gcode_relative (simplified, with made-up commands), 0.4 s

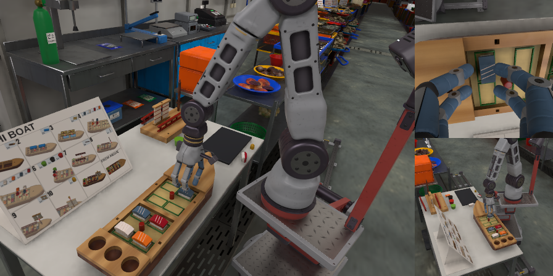R 504 -240 918, 11 3 -99, 95 28 11, 27, tips 18 -21 146, 18 21 146, -18 22 146, -18 -27 148. Base. Camera 956 265 1507, -62 -59 -52, -73 68 10

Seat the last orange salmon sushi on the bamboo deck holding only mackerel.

G91 G1 X-60.0 Y-52.0 Z23.1 A0.5 B1.2 C-12.6 S50.8
M100 (thumb) 0.0 -13.2 1.1
M100 (index) 0.0 13.1 0.1
M100 (middle) 0.0 13.0 0.0
M100 (ring) 0.0 -8.6 -1.2
